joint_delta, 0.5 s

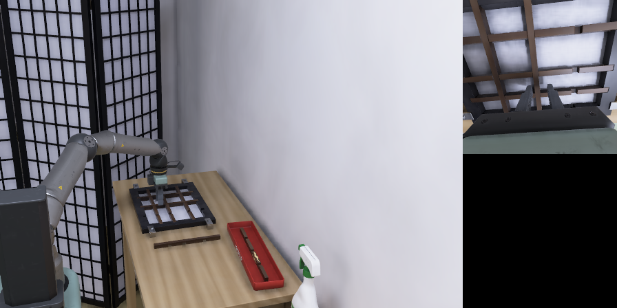R joints 21 66 -44 58 42 70 30, 559 -444 39, 0 0 -100, -100 0 0, 30. Torso joints 484. Camera -1236 -128 938, 88 -30 -36, -32 -95 3

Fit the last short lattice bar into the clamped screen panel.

R484379477732487425367500 T501
